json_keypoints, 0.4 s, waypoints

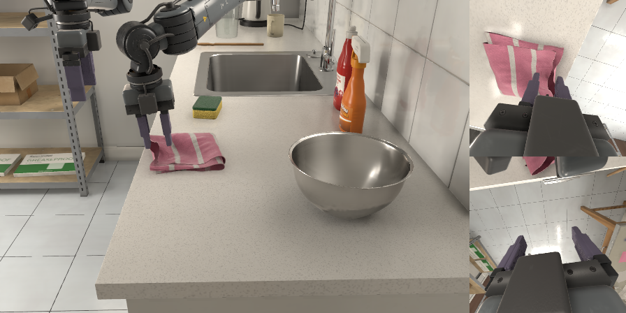R 428 -192 153, 0 0 -100, 100 7 0, 94. L 472 -39 50, -2 10 -99, 8 -99 -10, 34. Camera 1312 104 444, -89 2 -46, 2 100 0
{"right": {"points": [427.1, -191.9, 272.9, 370.8, -195.6, 152.7, 484.3, -188.0, 153.1]}, "left": {"points": [474.7, -50.7, 169.3, 474.4, -65.6, 47.2, 470.3, -12.3, 52.6]}}

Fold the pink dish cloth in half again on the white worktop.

{"right": {"points": [426.9, -191.7, 272.8, 370.4, -195.4, 152.6, 484.2, -187.8, 153.0]}, "left": {"points": [470.6, -28.6, 176.4, 472.5, -55.0, 56.3, 468.4, -1.4, 56.5]}}
